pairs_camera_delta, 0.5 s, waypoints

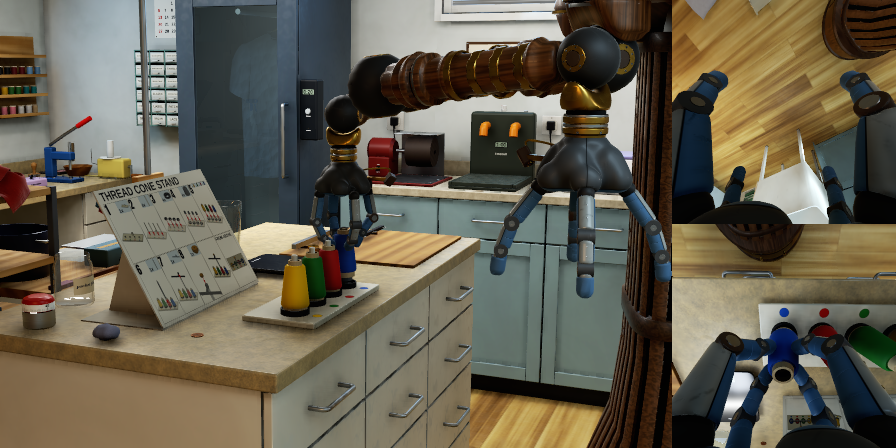R 17 38 2102, 0 98 17, -92 7 -37, 38, tips 0 -29 178, 28 0 178, 0 29 178, -30 0 178. L 334 59 1294, 0 99 17, 18 -17 97, 195, tips 0 110 179, 110 0 179, 0 -110 179, -110 0 179. Base. Camera 1376, 0 -99 -17

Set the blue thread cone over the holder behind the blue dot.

R: position x=-1 y=+11 z=+1 rotation rx=+0.6 ry=-0.1 rz=+0.4 grip=-15 thumb thumb_x=+0 thumb_y=+15 thumb_z=-7 index index_x=-21 index_y=-2 index_z=-11 middle middle_x=-1 middle_y=-20 middle_z=-10 ring ring_x=+23 ring_y=-1 ring_z=-11 | L: position x=+0 y=+0 z=+0 rotation rx=-0.1 ry=+0.0 rz=+0.0 | base forward=+0 left=+0 turn_left=+0.0
